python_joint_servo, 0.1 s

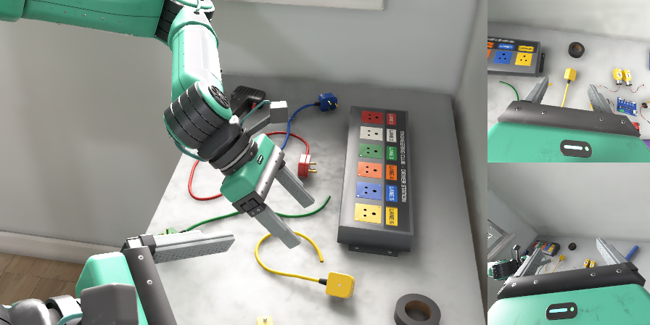R joints 23 34 9 127 -115 74 12, 586 -285 1135, 77 56 -30, 47 -82 -32, 110. L joints 66 31 -81 113 -152 77 71, 628 47 929, 69 -15 -71, -20 -98 1, 80. Torso joints 639. Camera 618 -589 1514, -8 79 -61, 100 10 -1
right.servo_j([0.395, 0.593, 0.154, 2.208, -2.011, 1.287, 0.215])
right.gripper.move(0.110)
left.servo_j([1.150, 0.539, -1.412, 1.964, -2.655, 1.344, 1.239])
left.gripper.move(0.080)
torso.move(0.639)

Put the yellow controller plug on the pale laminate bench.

finish()
